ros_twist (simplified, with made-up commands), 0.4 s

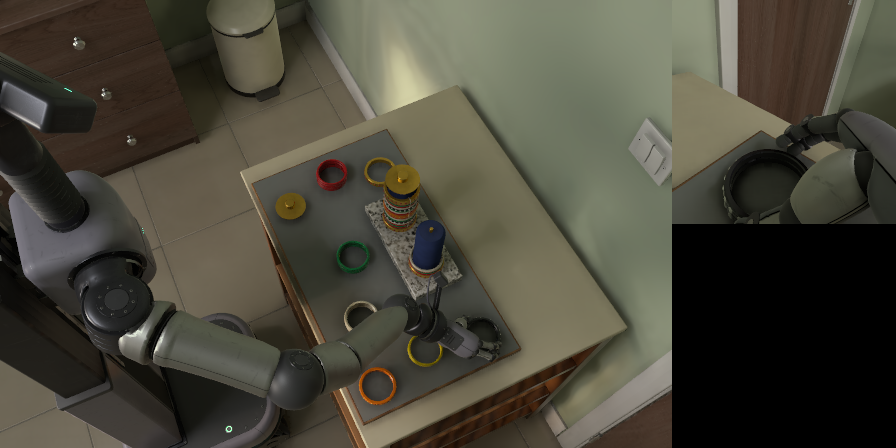R 654 -326 831, 66 12 -74, 27 -96 8, 65, tips 13 0 105, 20 77 105, 5 79 105, -8 34 55. Base. Camera 272 -633 2117, 15 45 -88, 92 -39 -5

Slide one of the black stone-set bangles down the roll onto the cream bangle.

twist: {linear: {x: -0.001, y: 0.006, z: 0.029}, angular: {x: 0.00, y: 0.00, z: 0.00}}
gripper: {position: 0.048}
thumb: {thumb_x: 0.001, thumb_y: 0.008, thumb_z: 0.001}
index: {index_x: 0.000, index_y: -0.009, index_z: -0.001}
middle: {middle_x: 0.000, middle_y: -0.005, middle_z: 0.000}
ring: {ring_x: 0.000, ring_y: 0.000, ring_z: -0.007}
cmd_vel: {linear: {x: 0.000, y: 0.000}, angular: {z: 0.000}}
